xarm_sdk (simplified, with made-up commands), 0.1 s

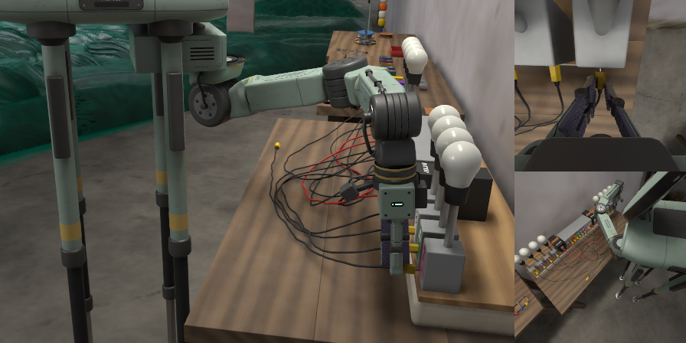R 393 -631 99, 10 -4 -99, -39 -92 0, 14. Base. Camera -55 -1389 588, 25 90 -37, 97 -26 2
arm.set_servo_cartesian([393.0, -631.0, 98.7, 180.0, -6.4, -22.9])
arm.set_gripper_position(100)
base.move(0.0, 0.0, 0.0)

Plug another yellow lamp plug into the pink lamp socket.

arm.set_servo_cartesian([402.6, -634.0, 98.8, 179.9, -6.5, -22.9])
arm.set_gripper_position(2)
